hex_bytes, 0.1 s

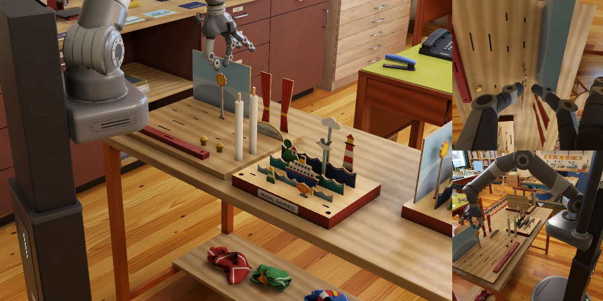R -14 688 2072, 9 99 8, 68 -12 72, 14, tips 0 -20 176, 30 124 158, 0 18 178, -30 125 157. Base. Camera 917, 0 44 90, 100 0 0

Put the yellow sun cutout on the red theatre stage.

7FE7FF810800800800E88800800800800800800800800800800800800800800800
